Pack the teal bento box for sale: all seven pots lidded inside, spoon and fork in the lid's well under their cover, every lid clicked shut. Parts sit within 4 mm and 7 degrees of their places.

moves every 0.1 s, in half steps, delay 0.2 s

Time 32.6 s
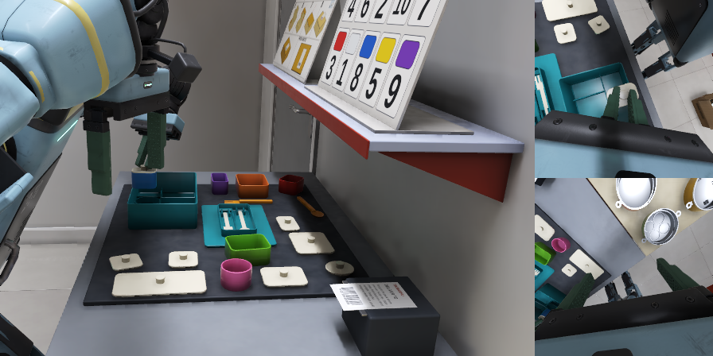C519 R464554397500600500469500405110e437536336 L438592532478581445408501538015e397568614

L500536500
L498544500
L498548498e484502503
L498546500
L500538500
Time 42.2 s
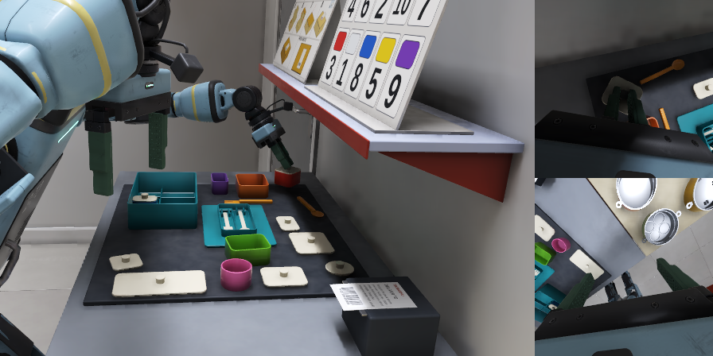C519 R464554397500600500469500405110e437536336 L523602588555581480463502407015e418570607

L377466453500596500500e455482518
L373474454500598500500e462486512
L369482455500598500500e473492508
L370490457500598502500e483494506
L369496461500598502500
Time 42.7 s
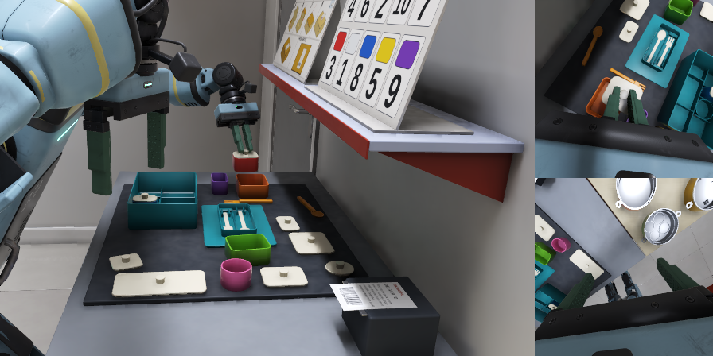C519 R464553397500600500469500405110e436535336 L487591575517581444403502474015e404565613

L369498463500598502500
L370500467500598502500
L373504470500598502500
L379504473500592502500
L393504478500582502500e496490501
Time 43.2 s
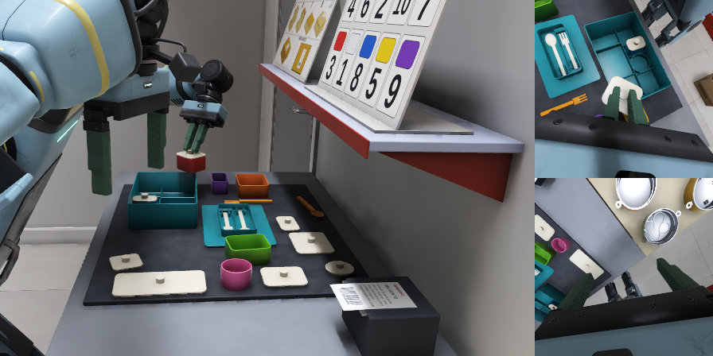C519 R464554397500600500469500405110e437536336 L452590565465581453421502561015e400565614

L419506485500562502500e493476504
L446506489500542502500e497474503
L472502494500522502500e502486500
hold
L498502500500502500500
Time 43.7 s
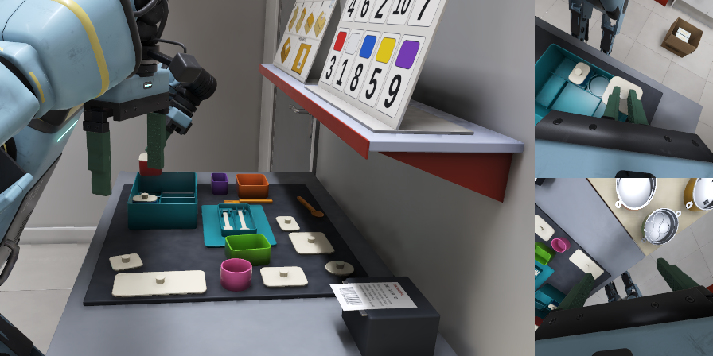C519 R464554397500600500469500405110e437535336 L433591561446581477461500592015e399561615

hold
hold
L503504497498498502500
L505510495
L502522498498500502500
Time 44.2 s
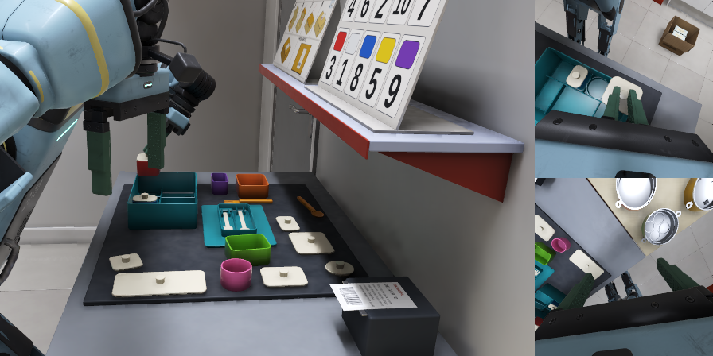C519 R464554397500600500469500405110e436535336 L433592561445580476461501592015e399561615

L498534500
L498546500
L498548500
L498546502
L500540502
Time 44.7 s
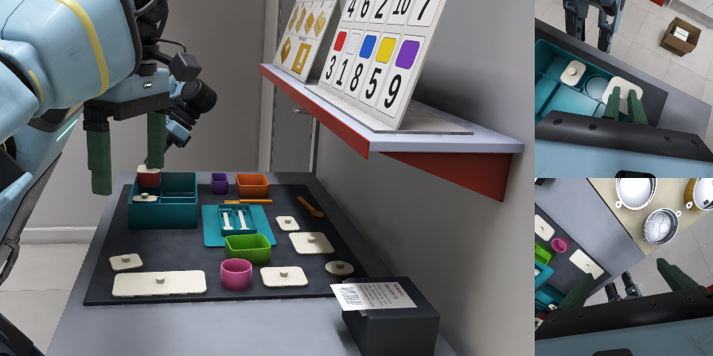C519 R464554397500600500469500405110e436535336 L433602561444579476461501592015e398564615

L500528500
L500518500
hold
L500502500
hold
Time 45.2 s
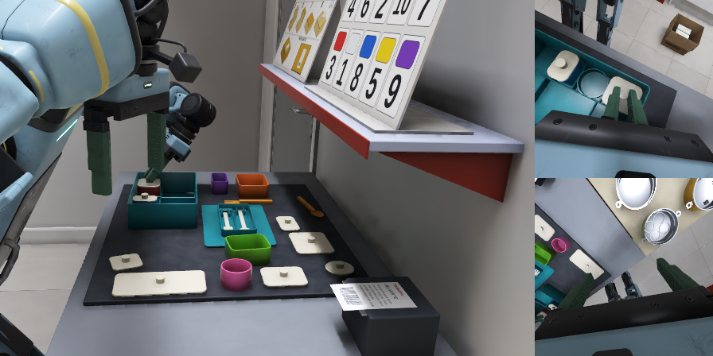C519 R464554397500600500469500405110e436535336 L433609561444579476461501592015e398566614

hold
L500500500500500500515
hold
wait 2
L500488498
L501464496
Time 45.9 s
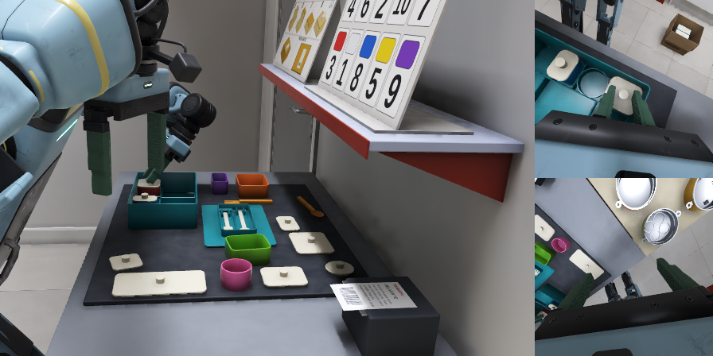C519 R464554397500600500469500405110e436535336 L433609561444580476461500592030e398566614

L501454477500494500500
L505462446502484498500e520490498
L509476412502476498504
L514486384502470498500
L514496368501464496500
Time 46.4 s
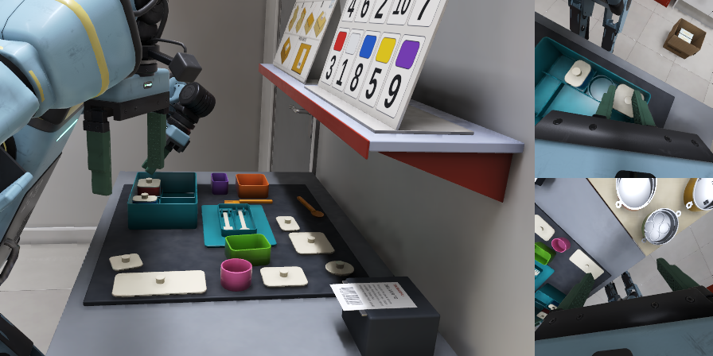C519 R464554397500600500469500405110e437536336 L434600553448581472454500589031e403564614

L515504362503462495500e576516471
L515512362503462497500e586518461
L515518364502462498500e589520450
L517522363501462496500
L517524363503462495500
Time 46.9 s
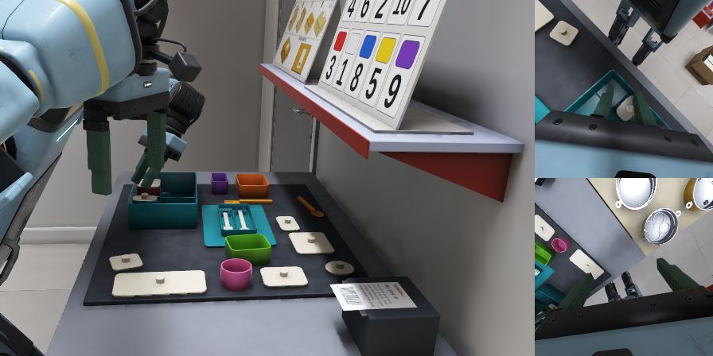C519 R464554397500600500469500405110e437536336 L438601516462583460427499569034e425570603

L516526366503464497500
L517528369502464498500
L513526393502470498500
L509522428502480498500e541510442
L506514462500488498500e519504467
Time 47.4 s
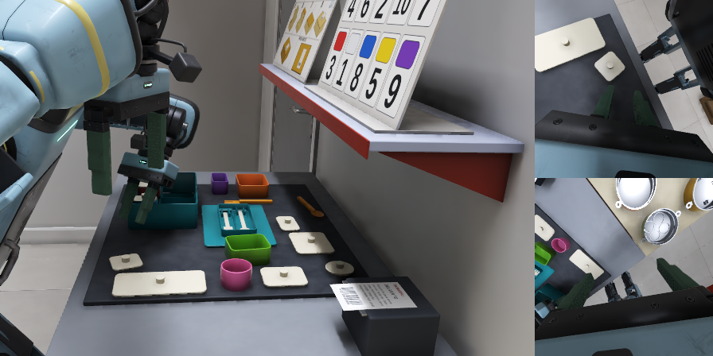C519 R464554397500600500469500405110e437536336 L442608480479586454409500541034e449576579

L503506485
L501502496500498500500
hold
hold
L503512497
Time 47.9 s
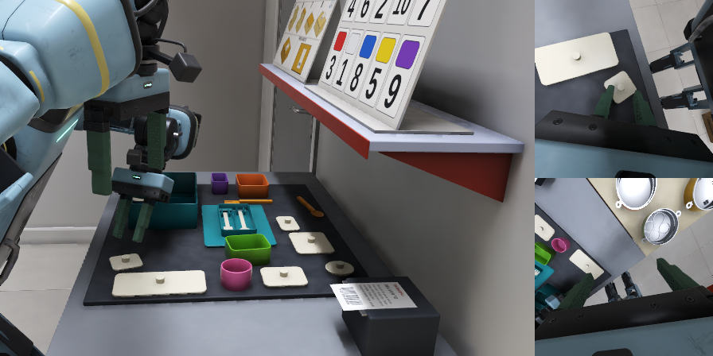C519 R464554397500600500469500405110e437536336 L443611473483587453406500534034e452576575

L507522492502500500500
L503528487502498500500
L499530484
L497526484
L498518490
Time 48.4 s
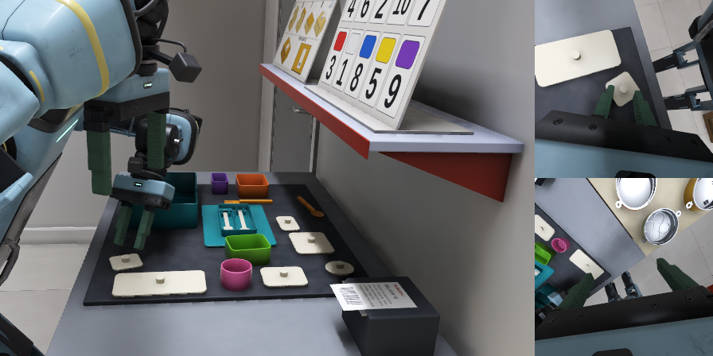C519 R464554397500600500469500405110e437536336 L444616471484587454406500533034e452580572

L499510496
hold
hold
L500500500500500500466
hold
